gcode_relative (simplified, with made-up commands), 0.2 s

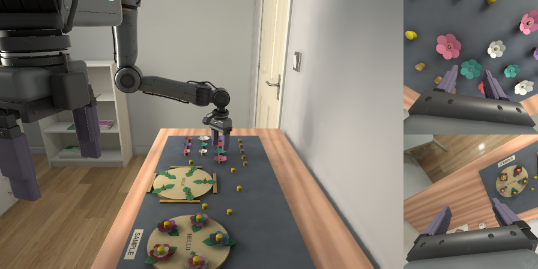R 326 -430 374, 0 0 -100, 0 100 0, 94. L 336 376 60, 0 0 -100, -80 60 0, 58. Base. Camera 580 -662 530, -28 89 -37, 96 29 -1

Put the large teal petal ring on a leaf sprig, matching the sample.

T2 G91 G1 X0.3 Y0.5 Z-4.6
